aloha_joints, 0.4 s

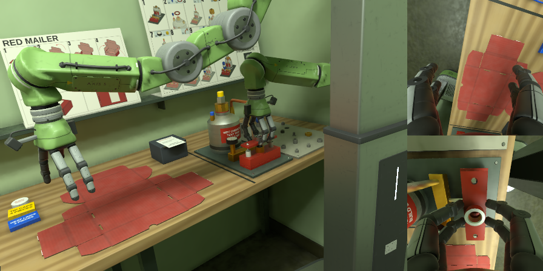R joints -67 -12 36 80 132 132 8, 225 150 89, 0 0 -100, -98 -19 0, 34, tips 19 -25 146, 18 25 146, -18 25 146, -18 -26 145. L joints 91 34 25 43 135 127 -112, 73 764 179, 0 0 -100, 92 40 0, 126, tips 18 74 147, 18 -74 147, -18 -74 147, -18 74 147. Torso joints 823. Base. Camera -633 701 458, 88 -35 -31, -41 -91 -12
[1.585, 0.600, 0.430, 0.744, 2.356, 2.215, -1.963, 1.00, 0.018, 0.074, 0.147, 0.018, -0.074, 0.147, -0.018, -0.074, 0.147, -0.018, 0.074, 0.147, -1.175, -0.201, 0.627, 1.401, 2.301, 2.297, 0.142, 0.27, 0.019, -0.025, 0.146, 0.018, 0.025, 0.146, -0.018, 0.025, 0.146, -0.018, -0.026, 0.145, 0.823, 0.000, 0.000, 0.000]

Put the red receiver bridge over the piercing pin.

[1.585, 0.600, 0.430, 0.744, 2.356, 2.215, -1.963, 1.00, 0.018, 0.074, 0.147, 0.018, -0.074, 0.147, -0.018, -0.074, 0.147, -0.018, 0.074, 0.147, -1.175, -0.189, 0.593, 1.396, 2.333, 2.247, 0.175, 0.15, 0.019, -0.010, 0.141, 0.018, 0.002, 0.138, -0.018, 0.002, 0.138, -0.018, -0.003, 0.138, 0.823, 0.000, 0.000, 0.000]
